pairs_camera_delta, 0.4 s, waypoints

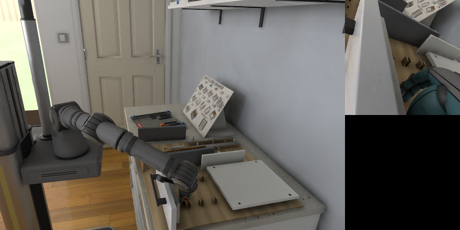R 40 297 867, -17 88 44, 45 -32 83, 34, tips 13 16 104, 20 62 105, 5 63 105. Base. Camera 627, 2 -93 -37

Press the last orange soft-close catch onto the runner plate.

position x=+0 y=+1 z=+0 rotation rx=-0.1 ry=+0.0 rz=-0.1 grip=-9 thumb thumb_x=+0 thumb_y=+5 thumb_z=+0 index index_x=+0 index_y=-5 index_z=+0 middle middle_x=+0 middle_y=-4 middle_z=+0
